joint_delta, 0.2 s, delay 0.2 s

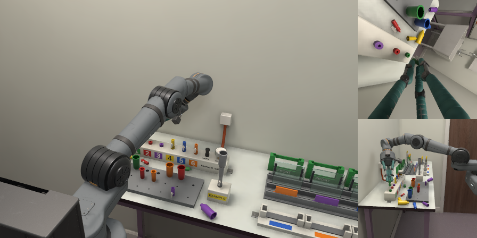R joints -1 14 66 38 -5 128 -137, 650 92 940, -22 71 -67, -93 6 37, 15. Torso joints 700. Base. Camera -390 -394 1641, 82 27 -50, 32 -95 2

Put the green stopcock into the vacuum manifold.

R498504505500507494500485
